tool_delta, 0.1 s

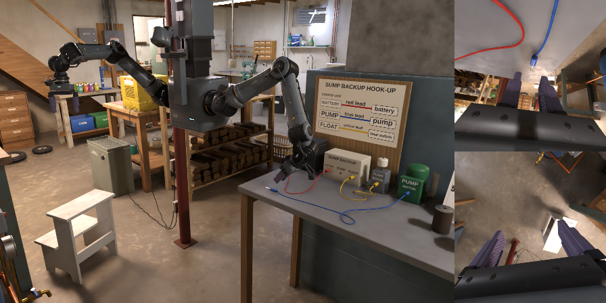R -757 296 1530, 0 100 -7, -100 0 -2, 94. L 226 581 1364, -45 77 45, -70 1 -71, 33. Base. Camera 653, 0 31 95, 100 1 0

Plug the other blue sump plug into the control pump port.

R500500500 L497503502498499499500 B500500500
